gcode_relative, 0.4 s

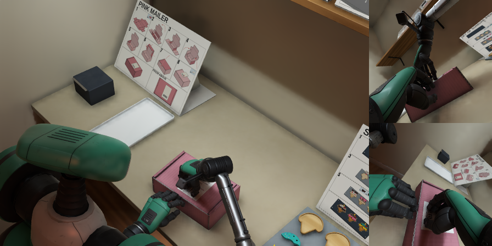R 477 -10 86, 0 2 -100, 29 96 2, 22, tips 14 29 124, 21 66 125, 4 67 125, -12 68 122, -28 70 110. L 419 -16 57, 84 0 -55, -55 -2 -84, 14, tips 15 -32 124, 21 -61 126, 4 -61 125, -12 -61 122, -27 -63 109. Base. Camera -252 -645 1250, 55 49 -68, 67 -74 0

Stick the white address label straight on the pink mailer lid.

T1 G91 G1 X2.8 Y-26.4 Z34.8 A0.0 B0.0 C0.0 S29.2
T1 M100 (thumb) -0.2 -2.3 -0.2
T1 M100 (index) 0.0 1.9 0.0
T1 M100 (middle) 0.0 1.9 -0.1
T1 M100 (ring) -0.1 1.5 0.0
T1 M100 (little) 0.0 1.9 0.0
T2 G91 G1 X29.6 Y60.9 Z28.7 A0.0 B0.0 C0.0 S22.0
T2 M100 (thumb) 0.0 4.4 -0.1
T2 M100 (index) 0.0 -5.1 0.0
T2 M100 (middle) 0.0 -4.4 0.0
T2 M100 (ring) 0.0 -5.2 -0.1
T2 M100 (little) -0.1 -5.2 0.0
